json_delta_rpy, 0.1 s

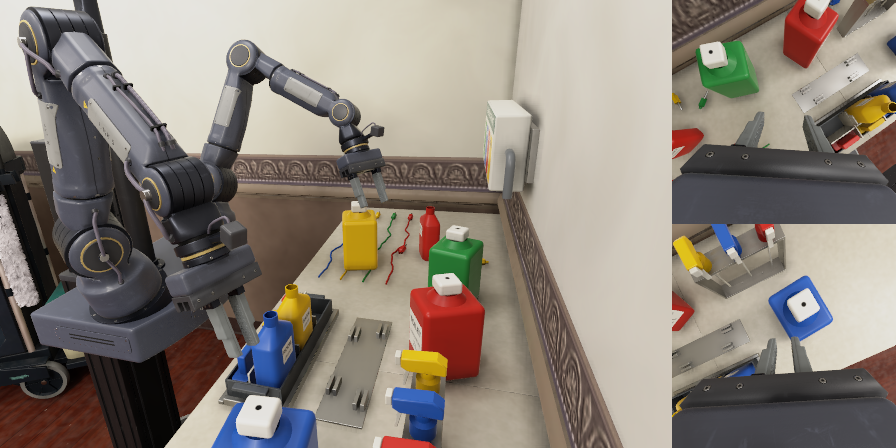R 438 -341 252, 35 -13 -93, -35 -94 0, 20. L 508 205 286, 37 -29 -88, -61 -79 1, 56. Base. Camera 707 -747 593, -28 89 -35, 96 28 -4

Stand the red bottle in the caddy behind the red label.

{"left": {"position": {"x": 7.5, "y": 21.5, "z": -7.1}, "rotation": {"roll": -0.1, "pitch": 0.1, "yaw": 4.9}}}
